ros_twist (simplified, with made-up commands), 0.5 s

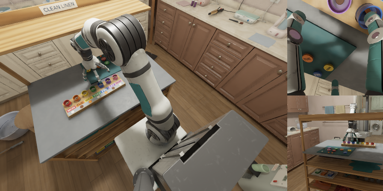R 651 111 100, 17 -2 -99, 42 91 5, 158, tips 0 -90 147, 85 -27 147, 53 73 147, -53 73 147, -86 -28 147. Base. Camera -2 148 676, 43 -30 -85, -58 -82 0

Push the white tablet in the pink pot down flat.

twist: {linear: {x: 0.005, y: -0.189, z: -0.001}, angular: {x: 0.00, y: 0.00, z: -0.23}}
gripper: {position: 0.158}
thumb: {thumb_x: 0.000, thumb_y: 0.000, thumb_z: 0.000}
index: {index_x: 0.000, index_y: 0.000, index_z: 0.000}
middle: {middle_x: 0.000, middle_y: 0.000, middle_z: 0.000}
ring: {ring_x: 0.000, ring_y: 0.000, ring_z: 0.000}
little: {little_x: 0.000, little_y: 0.000, little_z: 0.000}
cmd_vel: {linear: {x: 0.000, y: 0.000}, angular: {z: 0.000}}
